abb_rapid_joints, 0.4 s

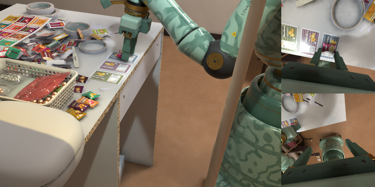R joints 118 17 -98 116 -109 97 -113, 405 -22 201, 0 0 -100, 0 -100 0, 110. L joints 31 10 -21 112 127 154 140, 486 174 18, 15 1 -99, 0 -100 -1, 41. Torso joints 206. Camera 213 1022 429, 22 -82 -52, -96 -28 4
T_ROB_R: MoveAbsJ [118.4,17.5,-98.4,115.7,-109.1,96.7,-112.9], vmax, fine, tool0;
T_ROB_R: g_MoveTo 110.0;
T_ROB_L: MoveAbsJ [30.6,9.7,-21.2,111.7,127.2,153.7,140.2], vmax, fine, tool0;
T_ROB_L: g_MoveTo 41.1;
Set_torso [205.6];

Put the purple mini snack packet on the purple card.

T_ROB_L: MoveAbsJ [32.4,11.8,-22.9,112.9,126.8,157.8,139.5], vmax, fine, tool0;
T_ROB_L: g_MoveTo 49.2;
